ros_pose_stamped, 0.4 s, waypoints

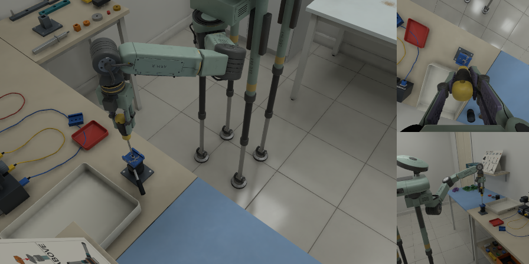R 750 98 261, 0 0 -100, -44 90 0, 31. Base. Camera 1116 716 1025, -48 -43 -76, -65 76 -1
pose: {position: {x: 0.7501, y: 0.0979, z: 0.2609}, orientation: {x: -0.227, y: 0.974, z: 0.001, w: 0.002}}
gripper: {position: 0.0306}
base: {forward: 0.0000, left: 0.0000, turn_left: 0.000}

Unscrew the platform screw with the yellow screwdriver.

pose: {position: {x: 0.7515, y: 0.1011, z: 0.2579}, orientation: {x: -0.645, y: 0.764, z: -0.001, w: -0.001}}
gripper: {position: 0.0000}
base: {forward: 0.0001, left: -0.0001, turn_left: 0.000}
